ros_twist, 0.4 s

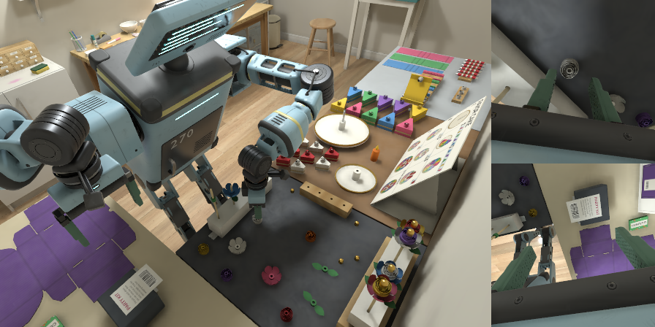R 321 -382 364, 0 0 -100, 0 -100 0, 110. L 384 -16 71, 0 1 -100, 62 -78 -1, 45. Base. Camera 772 -450 819, -51 52 -68, 76 65 -7

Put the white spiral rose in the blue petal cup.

right_twist: {linear: {x: 0.000, y: 0.000, z: 0.000}, angular: {x: 0.00, y: 0.00, z: 0.00}}
right_gripper: {position: 0.110}
left_twist: {linear: {x: -0.014, y: -0.001, z: -0.054}, angular: {x: -0.02, y: 0.00, z: 0.25}}
left_gripper: {position: 0.045}
cmd_vel: {linear: {x: 0.000, y: 0.000}, angular: {z: 0.000}}
